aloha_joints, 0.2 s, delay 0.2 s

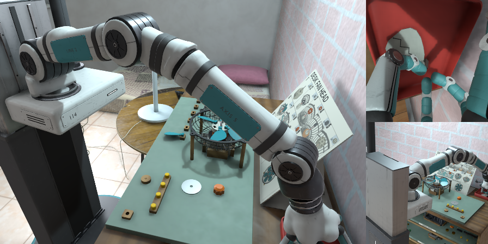R joints 7 68 52 0 36 30, 869 -104 37, 40 -5 -91, 72 -60 35, 13, tips 0 -15 132, 112 -36 130, 9 11 133, -9 11 133, -111 -36 130. Torso joints 674. Base. Camera 731 -505 567, -35 78 -52, 91 41 0
[0.130, 1.186, 0.909, 0.002, 0.626, 0.526, 0.08, 0.000, -0.015, 0.132, 0.112, -0.036, 0.130, 0.009, 0.011, 0.133, -0.009, 0.011, 0.133, -0.111, -0.036, 0.130, 0.674, 0.000, 0.000, 0.000]

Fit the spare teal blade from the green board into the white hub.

[0.130, 1.186, 0.910, 0.002, 0.626, 0.526, 0.14, 0.000, -0.019, 0.132, 0.112, -0.036, 0.130, 0.011, 0.015, 0.133, -0.011, 0.015, 0.133, -0.113, -0.037, 0.129, 0.674, 0.000, 0.000, 0.000]
